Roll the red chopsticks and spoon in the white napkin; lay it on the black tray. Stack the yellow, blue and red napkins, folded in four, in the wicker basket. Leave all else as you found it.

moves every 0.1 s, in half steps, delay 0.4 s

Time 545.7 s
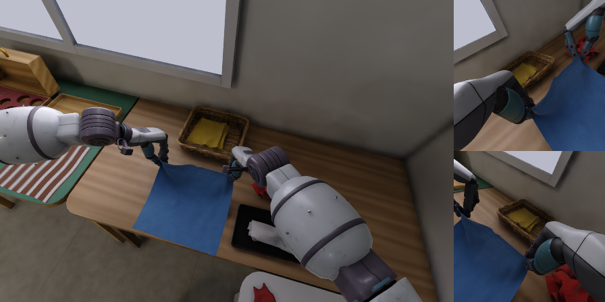C554 R519668347479598493501508600000t520549654i530563655m506561654e570588219 L455670362514598483439495421000t519451654i531436655m506441654e318617324

R506504522504500500500 L505504523
R508504521 L504504521
R507506519 L504504518503500501500
R503504512502500499500 L505502511
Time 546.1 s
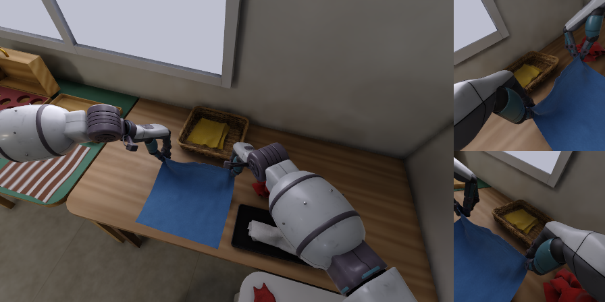C554 R521670352480598495501506600000t520549654i530563655m506561654e568590223 L456671368514598485439497421000t519451654i531436655m506441654e321618324

hold
hold
hold
L500500500
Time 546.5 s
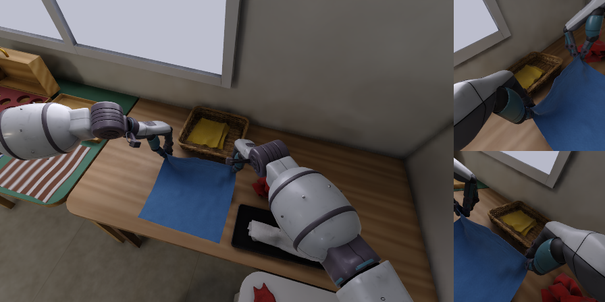C554 R522671357480598496501504600000t520549654i530563655m506561654e566592226 L457672372515598487439498421000t519451654i531436655m506441654e322619325

hold
hold
R499498498 L499498498
R496490486504502500500e509488485 L497488488505500497500
